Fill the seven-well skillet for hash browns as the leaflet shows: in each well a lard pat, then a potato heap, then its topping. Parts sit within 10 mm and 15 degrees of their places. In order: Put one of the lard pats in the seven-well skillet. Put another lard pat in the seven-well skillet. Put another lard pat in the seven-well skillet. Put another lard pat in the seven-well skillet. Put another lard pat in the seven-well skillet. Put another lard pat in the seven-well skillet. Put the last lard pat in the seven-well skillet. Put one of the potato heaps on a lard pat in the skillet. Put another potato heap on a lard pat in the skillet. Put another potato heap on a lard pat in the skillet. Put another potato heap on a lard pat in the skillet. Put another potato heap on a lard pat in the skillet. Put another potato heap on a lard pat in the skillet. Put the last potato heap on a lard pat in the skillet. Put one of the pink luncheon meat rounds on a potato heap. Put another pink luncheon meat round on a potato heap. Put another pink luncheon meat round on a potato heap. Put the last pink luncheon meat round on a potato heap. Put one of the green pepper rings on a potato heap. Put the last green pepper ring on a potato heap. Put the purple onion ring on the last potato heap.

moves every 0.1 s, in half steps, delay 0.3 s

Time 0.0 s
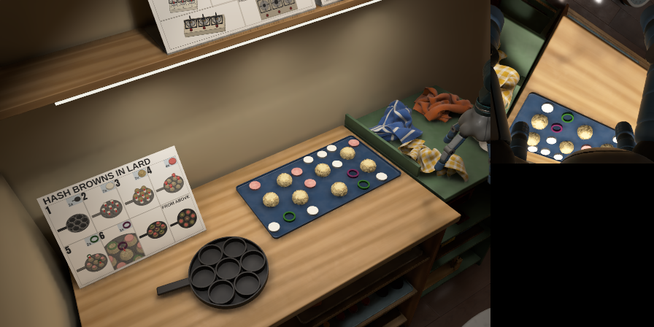C541 R637692457500600500403500474160t500407658i593500658m500593658r407500658e664636398

hold
R500494500e500494500
R500482500e500482500
R500466500e498466499
R500452500e492456491
R500442500e490452484
R500444500e494454489
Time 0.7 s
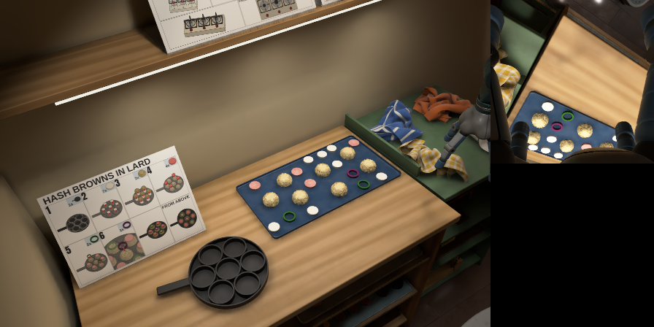C541 R637690457500600500403500474160t500407658i593500658m500593658r407500658e664634398

R500448500e498456496
R500454500e502456504
R500462500e510458519
R500478500e511474521
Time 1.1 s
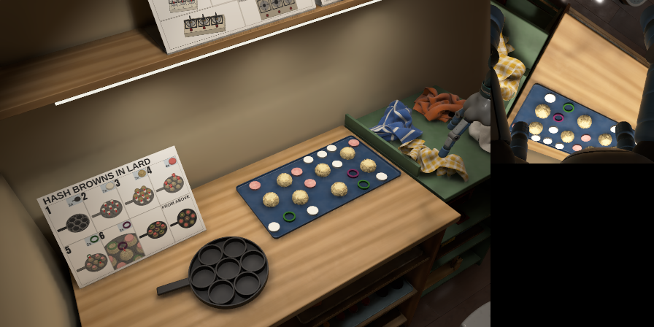C541 R637679457500600501403500474160t500407658i593500658m500593658r407500658e662624395

hold
hold
hold
hold
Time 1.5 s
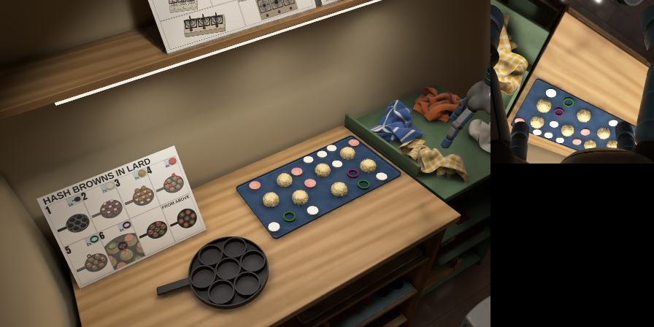C541 R637672457500600500403500474160t500407658i593500658m500593658r407500658e664616398

hold
B500500504
B500500513
B500500526
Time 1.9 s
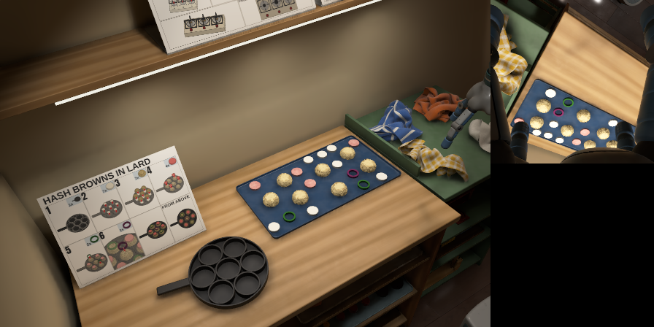C541 R637672457500600500403500474160t500407658i593500658m500593658r407500658e664616398

B500500539
R497500500 B500500549
B500500558
B500500565
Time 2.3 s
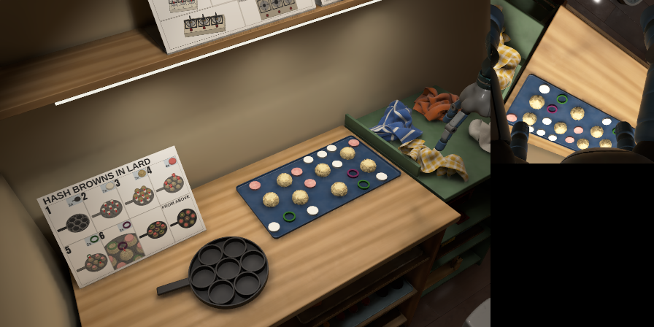C541 R630672456500600500405500469160t500407658i593500658m500593658r407500658e661616398

R499498498 B500500570
B500500573
B500500574
B500500572
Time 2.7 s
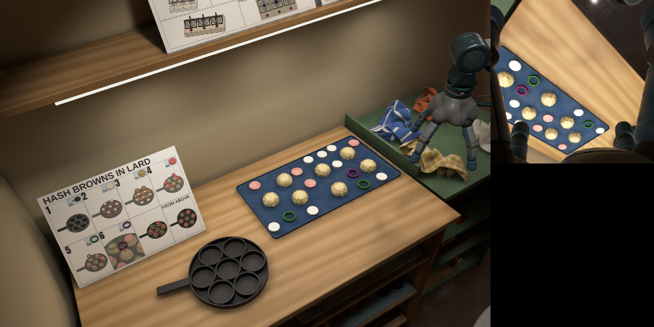C541 R608672448500600500413500452160t500407658i593500658m500593658r407500658e650616398

B500500569
B500500563
B500500555
B500500545
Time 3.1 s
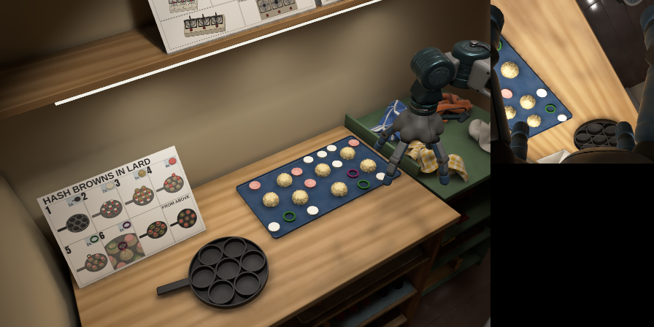C541 R583672434500600500426500433160t500407658i593500658m500593658r407500658e636616394

B500500534
R502500501 B500500522
B500500510
R502500502 B505500496
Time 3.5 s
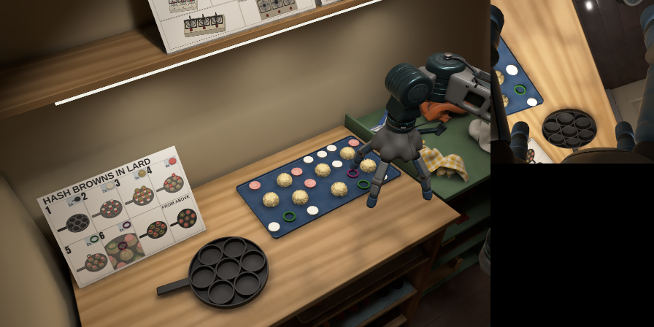C541 R568672420500600500437500422160t500407658i593500658m500593658r407500658e626616389

B517500480
B530499464
R497504507 B541498451
B550497443
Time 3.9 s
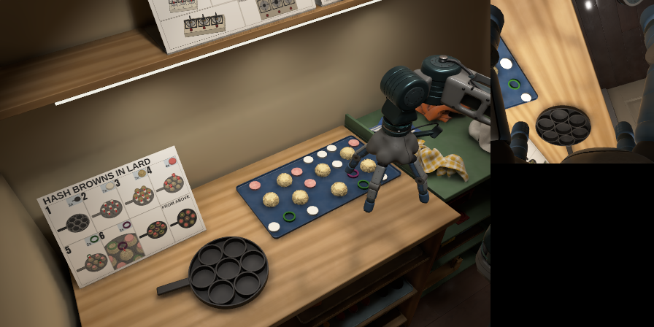C541 R566672420500600500439500421160t500407658i593500658m500593658r407500658e623616388

B556497438
R499502503 B559496435
B558496435
B554497441
